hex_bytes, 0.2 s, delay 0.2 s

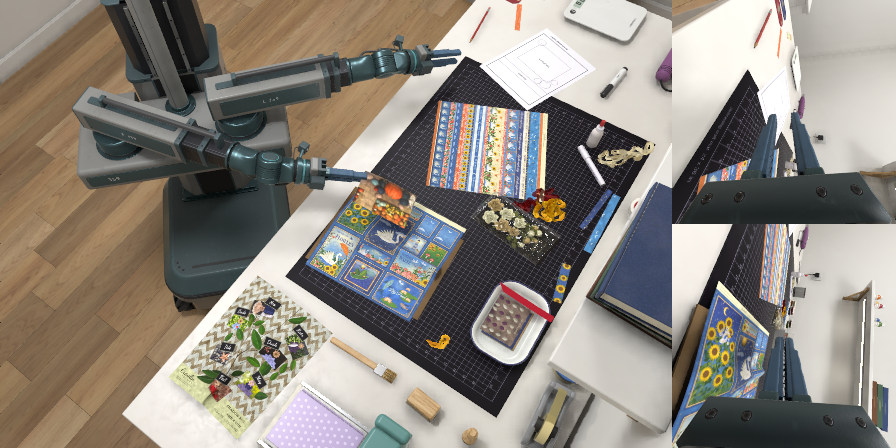R 5 1298 852, 98 22 0, 22 -98 0, 2. L 283 1315 1272, 89 29 36, 27 -96 12, 20. Camera 2179, -4 87 48, 100 5 0

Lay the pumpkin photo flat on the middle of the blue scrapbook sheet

6917C19228826B484BFB4800800800800800800BFC
